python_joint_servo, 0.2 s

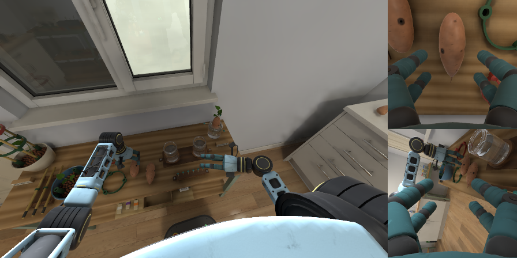R joints -35 14 10 123 91 -63 74, 345 -134 235, 46 85 -26, 22 -40 -89, 50, tips 19 -33 131, 19 33 131, -19 33 131, -19 -32 131. L joints 29 16 -24 66 25 -89 -78, 519 237 84, -1 0 -100, 5 100 0, 66, tips 18 41 131, 19 -41 131, -19 -40 131, -19 41 131. Torso joints 832. Base. Camera 125 -20 766, 60 -17 -78, -27 -96 0
right.servo_j([-0.616, 0.247, 0.180, 2.139, 1.589, -1.105, 1.286])
right.gripper.move(0.050)
right.move_thumb(0.019, -0.033, 0.131)
right.move_index(0.019, 0.033, 0.131)
right.move_middle(-0.019, 0.033, 0.131)
right.move_ring(-0.019, -0.032, 0.131)
left.servo_j([0.512, 0.279, -0.426, 1.145, 0.433, -1.547, -1.368])
left.gripper.move(0.066)
left.move_thumb(0.018, 0.041, 0.131)
left.move_index(0.019, -0.041, 0.131)
left.move_middle(-0.019, -0.040, 0.131)
left.move_ring(-0.019, 0.041, 0.131)
torso.move(0.832)
base.move(0.000, 0.000, 0.000)

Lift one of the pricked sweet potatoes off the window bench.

right.move_thumb(0.019, -0.033, 0.130)
right.move_ring(-0.019, -0.033, 0.131)
left.servo_j([0.524, 0.249, -0.441, 1.015, 0.420, -1.441, -1.393])
left.move_middle(-0.019, -0.041, 0.131)
